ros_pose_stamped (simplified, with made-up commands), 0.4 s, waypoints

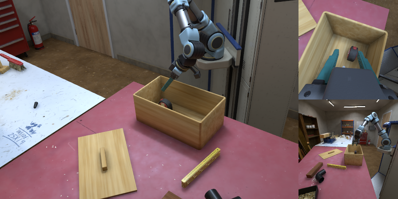R 494 -437 184, -28 -48 -83, -86 51 0, 48. Camera 1618 -561 896, -82 3 -57, 9 99 -8
pose: {position: {x: 0.4939, y: -0.4372, z: 0.1836}, orientation: {x: 0.473, y: -0.831, z: 0.145, w: 0.253}}
gripper: {position: 0.0478}

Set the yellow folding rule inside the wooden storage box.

pose: {position: {x: 0.5961, y: -0.4067, z: 0.2389}, orientation: {x: 0.602, y: -0.741, z: 0.190, w: 0.230}}
